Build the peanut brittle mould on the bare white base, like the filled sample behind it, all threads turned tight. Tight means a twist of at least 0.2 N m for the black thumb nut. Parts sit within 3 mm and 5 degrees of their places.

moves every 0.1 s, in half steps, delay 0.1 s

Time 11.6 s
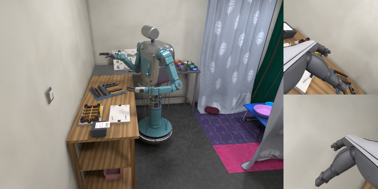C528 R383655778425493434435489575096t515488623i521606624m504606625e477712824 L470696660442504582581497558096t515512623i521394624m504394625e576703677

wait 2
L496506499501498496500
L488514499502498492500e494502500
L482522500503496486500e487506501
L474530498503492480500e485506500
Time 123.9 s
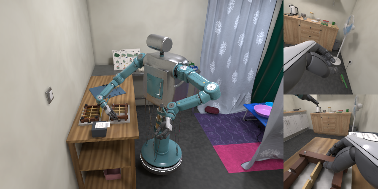C528 R433743603570572498506491401014t516532624i522561625m504561626e435685679 L514701488424557469462500593013t515467624i521439625m504439625e606645529

R500510500
R500508500
hold
hold
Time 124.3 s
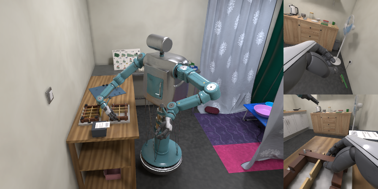C528 R433745603570572498506491401014t516532624i522561625m504561626e436686678 L514701488424557469462500593013t515467624i521439625m504439625e606645529

Rt502515496i499490497m500494498
Rt501505499i500497499m500498499
Rt500499500i500501500m500501500
Ri500501500m500501500
Rt499498500i500502500m500502500
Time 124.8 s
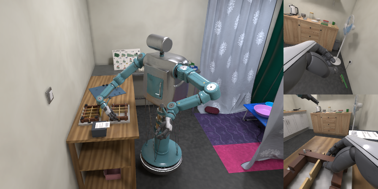C528 R433745603570572498506491401016t516531624i522562625m504562626e436686678 L514701488424557469462500593013t515467624i521439625m504439625e606645529

R502500500t500498500i500502500m500502500
R500488500t499495500i500505500m500507500
R500476500m500506500
R500464500t499497500m500504500
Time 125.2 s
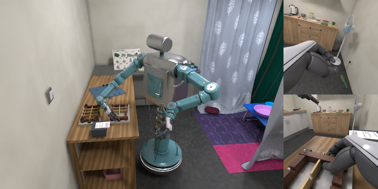C528 R433745603570572498506492401022t516528624i522565625m504565626e436686679 L514701488424557469462500593013t515467624i521439625m504439625e606645529

R500458500i499501500
R500462500
R500474500e487488509
R500486498
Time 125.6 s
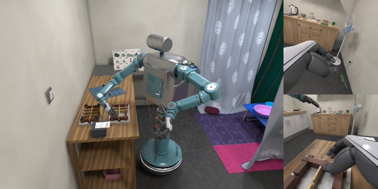C528 R433738603569572498506492401028t515525624i521568625m504569626e434684683 L514701488424557469462500593013t515467624i521439625m504439625e606645529

hold
hold
hold
R498496516500506500500t500506500i500495500m500494500
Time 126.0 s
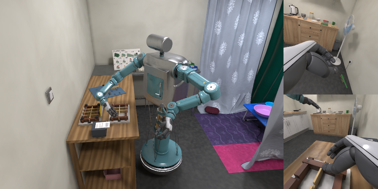C528 R433735603570572498506492401029t515525624i521568625m504569626e433682684 L514701488424557469462500593013t515467624i521439625m504439625e606645529

R495490536500516500500
R492488564500528500500i500495500m500494499
R491490586500538500500t500501500i500499500m500498499
R488494604502546500500t500506499i500496499m500497499
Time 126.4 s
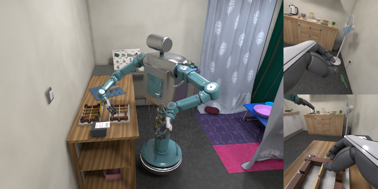C528 R432734612568572488492492401018t515530624i521563625m504563625e433682696 L514701488424557469462500593013t515467624i521439625m504439625e606645529

R490494613502550500500t500502500i500498500m500499500e527446649
R492496615502552499500t500505499i500496499m500499500e534430636
R490498613502552499500t501511497i500493498m500496499e537422616
R490500597500544500500t500499500i500500501m500500501e534430587
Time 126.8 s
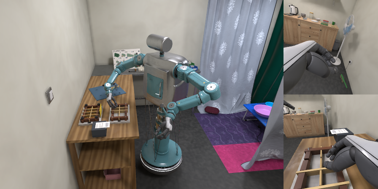C528 R430732634560573466457493410012t515534624i521560625m504561625e438672727 L514701488424557469462500593013t515467624i521439625m504439625e606645529

R493500579500534500500i500502501e524438560
R494500566500530498500m500502501
R496502557502526499500
R499504545502520499500
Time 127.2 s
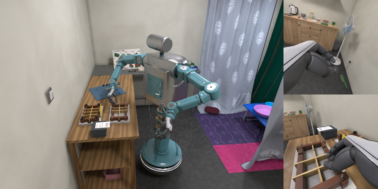C528 R427732650549573452436494424013t515533624i521561625m504561626e444658741 L514701488424557469462500593013t515467624i521439625m504439625e606645529

R499502537500516500500
R498502534500516500500
R498502534500516500500
R498500534500516498500
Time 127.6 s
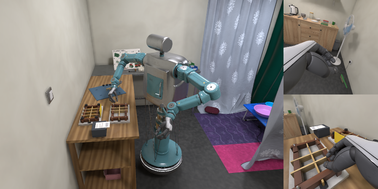C528 R427733657543573447427494432013t515533624i521561625m504561626e450655747 L514701488424557469462500593013t515467624i521439625m504439625e606645529

R498500534500516498500
R496500550502522499500e559502535
R494500581502536500500e597510547
R492500605502548500500e624510550
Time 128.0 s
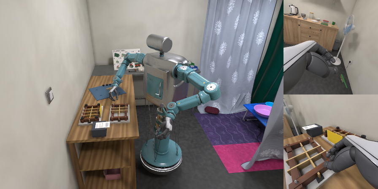C528 R425733666536573442418495443013t515533624i521561625m504561626e458655753 L514701488424557469462500593013t515467624i521439625m504439625e606645529

R493500612502552500500e639518539
R491500611502552499500e643530521
R491502611502552499500e641532506
R493502612502554499500e625526494
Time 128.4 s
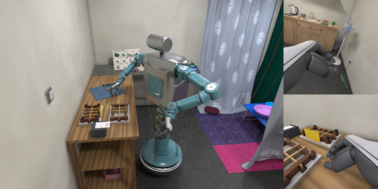C528 R423732686516574435404496472013t515533624i521561625m504561626e486659761 L514701488424557469462500593013t515467624i521439625m504439625e606645529

R493502612500554498500e607522485
R493502612500554498500e589518481
R493502610501552496500e573512481
R491500609502552499500e563514479
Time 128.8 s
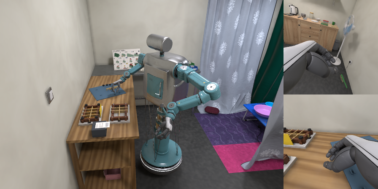C528 R420733712488575435401498515013t515533624i521561625m504561626e509664758 L514701488424557469462500593013t515467624i521439625m504439625e606645529

R489500609502554499500e563538464
R489500609500554498500e561564447
R491502609500554498500e546572441
R491502609500554498500e527570443
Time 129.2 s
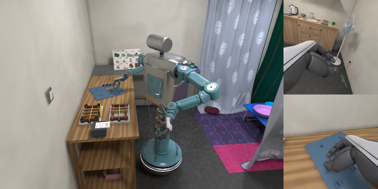C528 R417732735466575444414499551013t515532624i521561625m504561626e522671751 L514701488424557469462500593013t515467624i521439625m504439625e606645529

R491502609501554496500e509568447
R491502603501552496500
R492500591500546498500
R492500572500536498500
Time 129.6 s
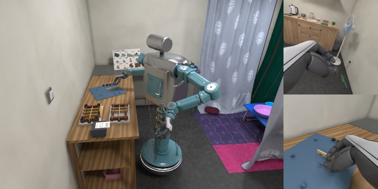C528 R415733755451576458435500576013t515532624i521561625m504561626e525685741 L514701488424557469462500593013t515467624i521439625m504439625e606645529

R491500551500526500500
R493500529502516500500
R497500514
hold
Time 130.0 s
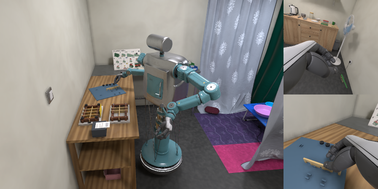C528 R414733768444577469452501588013t515532624i521561625m504561626e521691737 L514701488424557469462500593013t515467624i521439625m504439625e606645529

hold
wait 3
R499500498
hold
hold
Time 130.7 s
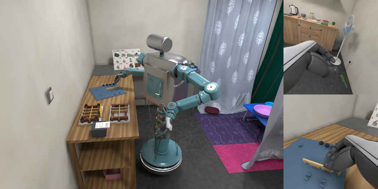C528 R414733768444577469452500588013t515532624i521561625m504561626e521691736 L514701488424557469462500593013t515467624i521439625m504439625e606645529

hold
R492508498
R484518496
R481534495
R483544496
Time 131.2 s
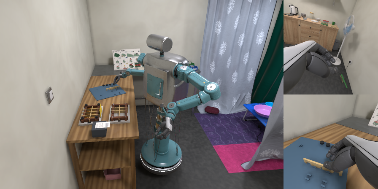C528 R412735767444577469452500588013t515532624i521561625m504561626e519693736 L514701488424557469462500593013t515467624i521439625m504439625e606645529

R488548497
R494546499
R500536500
R500524498
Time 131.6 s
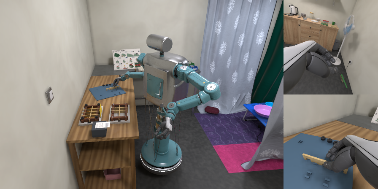C528 R409744766444577469452500588013t515532624i521561625m504561626e515696734 L514701488424557469462500593013t515467624i521439625m504439625e606645529

R502512500
hold
R500500500
hold
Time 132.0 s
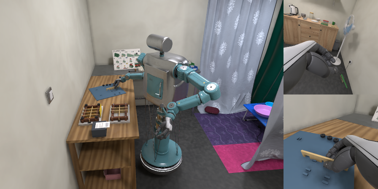C528 R410747766444577469452500588013t515532624i521561625m504561626e515697733 L514701488424557469462500593013t515467624i521439625m504439625e606645529

hold
Rt500505500i500495500m500494500
R500498502
Ri500495500m500494500
R500500500t500504500i500494500m500499499
Rt500504500i500494500
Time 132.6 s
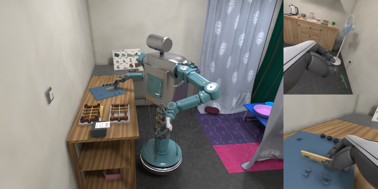C528 R409747767444577469452500588006t515536624i521557626m504558626e515696733 L514701488424557469462500593013t515467624i521439625m504439625e606645529

R500498498t500501499i500498499m500496498
R500482498t501507497i500495497m500494498
R501464494500498500500t501513495i499492496m500493498
R502444482500490500500t502515495i499492496
